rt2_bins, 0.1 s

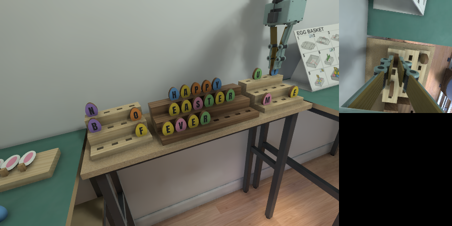R 967 -451 947, 0 0 -100, -100 0 0, 12. Base. Camera 370 234 1144, 86 -24 -44, -32 -94 -11

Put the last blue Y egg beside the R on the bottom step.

0 128 128 128 128 128 128 255 128 128 128
